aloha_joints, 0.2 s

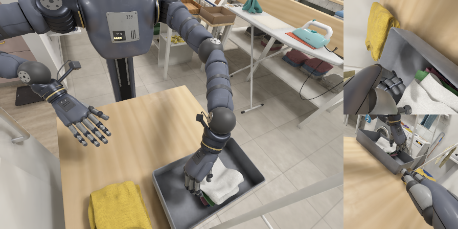R joints 59 82 -71 136 54 -39 46, 440 -217 903, 12 24 -96, 91 37 21, 30, tips 56 104 74, 26 144 97, 4 153 102, -17 145 97, -40 123 85. L joints 84 8 -88 40 -86 52 105, 757 46 875, 51 22 -83, 0 97 25, 30, tips 15 -24 125, 21 -70 125, 4 -69 125, -12 -70 121, -27 -72 109. Torso joints 628. Base. Camera 818 -161 1389, -52 36 -77, 44 89 12
[1.464, 0.139, -1.535, 0.700, -1.495, 0.904, 1.831, 0.31, 0.015, -0.024, 0.125, 0.021, -0.070, 0.125, 0.004, -0.069, 0.125, -0.012, -0.070, 0.121, -0.027, -0.072, 0.109, 1.028, 1.439, -1.242, 2.365, 0.937, -0.683, 0.809, 0.31, 0.056, 0.104, 0.074, 0.026, 0.144, 0.097, 0.004, 0.153, 0.102, -0.017, 0.145, 0.097, -0.040, 0.123, 0.085, 0.628, 0.000, 0.000, 0.000]

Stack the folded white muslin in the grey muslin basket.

[1.457, 0.144, -1.522, 0.707, -1.485, 0.892, 1.828, 0.32, 0.015, -0.024, 0.124, 0.021, -0.069, 0.125, 0.004, -0.070, 0.125, -0.012, -0.070, 0.121, -0.027, -0.072, 0.109, 1.028, 1.439, -1.242, 2.366, 0.937, -0.683, 0.810, 0.31, 0.056, 0.104, 0.074, 0.026, 0.143, 0.097, 0.004, 0.153, 0.102, -0.018, 0.144, 0.098, -0.040, 0.123, 0.086, 0.628, 0.000, 0.000, 0.000]
